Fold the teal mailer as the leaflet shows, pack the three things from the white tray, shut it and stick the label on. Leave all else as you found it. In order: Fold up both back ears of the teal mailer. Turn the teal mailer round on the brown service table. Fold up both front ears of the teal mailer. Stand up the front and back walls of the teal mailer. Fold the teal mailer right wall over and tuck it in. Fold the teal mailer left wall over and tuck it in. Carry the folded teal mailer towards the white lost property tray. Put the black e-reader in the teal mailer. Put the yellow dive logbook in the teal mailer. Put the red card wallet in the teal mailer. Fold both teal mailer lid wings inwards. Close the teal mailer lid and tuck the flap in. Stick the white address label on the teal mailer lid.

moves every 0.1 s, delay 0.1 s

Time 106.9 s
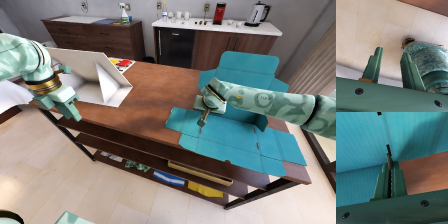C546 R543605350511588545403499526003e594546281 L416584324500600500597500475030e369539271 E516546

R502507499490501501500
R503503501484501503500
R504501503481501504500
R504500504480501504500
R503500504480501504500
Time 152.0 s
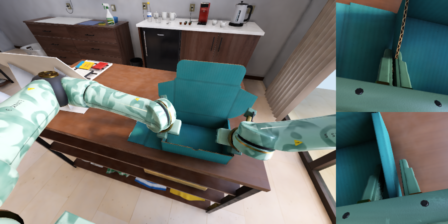C546 R558608317516585551597497475028e607523270 L500610330511591541597500475003e424549319 E516546

R500499500499501497500
hold
hold
hold
R500500500500500500472
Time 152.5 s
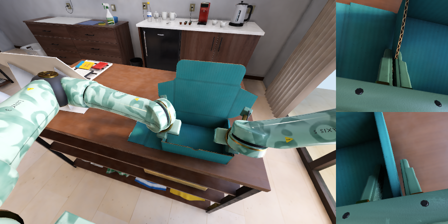C546 R558608318519585550596493474028e606523271 L500610330511591541597500475003e424549319 E516546

hold
R499500500
hold
R500501500500502499500 L500504499500500501500
R501501500500502501500
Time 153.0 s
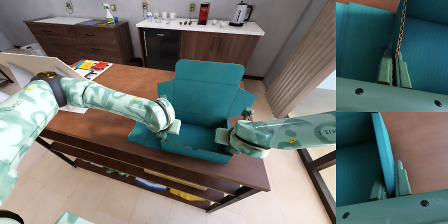C546 R558608318516585551597496476009e607523270 L500610330511590541597500474003e424550319 E516546

R502500500501502503500
R502499500501502504500
R502498501501502504500
hold
hold
